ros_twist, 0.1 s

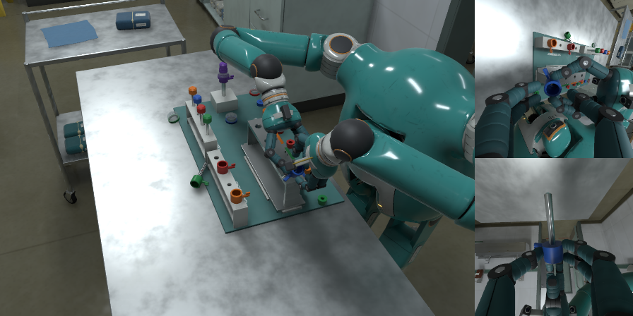R 401 1 266, 19 74 -64, -97 25 0, 26, tips 0 -23 145, 12 20 146, -12 20 146. L 411 28 290, -15 -61 -78, -18 -75 63, 40, tips 0 29 146, 12 -28 147, -12 -28 147. Base. Camera 942 547 945, -43 -62 -65, -82 57 0

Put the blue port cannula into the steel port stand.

right_twist: {linear: {x: 0.000, y: 0.000, z: 0.000}, angular: {x: 0.00, y: 0.00, z: 0.00}}
right_gripper: {position: 0.011}
right_thumb: {thumb_x: 0.000, thumb_y: 0.000, thumb_z: 0.000}
right_index: {index_x: 0.000, index_y: 0.000, index_z: 0.000}
right_middle: {middle_x: 0.000, middle_y: 0.000, middle_z: 0.000}
left_twist: {linear: {x: -0.006, y: -0.046, z: -0.052}, angular: {x: -0.01, y: -0.02, z: -0.08}}
left_gripper: {position: 0.034}
left_thumb: {thumb_x: 0.000, thumb_y: -0.049, thumb_z: -0.001}
left_index: {index_x: 0.000, index_y: 0.040, index_z: -0.004}
left_middle: {middle_x: 0.000, middle_y: 0.040, middle_z: -0.004}
cmd_vel: {linear: {x: 0.000, y: 0.000}, angular: {z: 0.00}}
